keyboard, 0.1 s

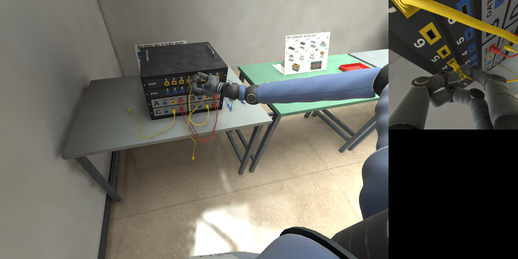R -18 491 836, -78 16 60, -28 78 -56, 0, tips 0 2 167, 15 26 178, -15 -24 120. Base. Head -14 46. Camera 1567, 0 72 69, 100 0 0

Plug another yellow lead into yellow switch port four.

-
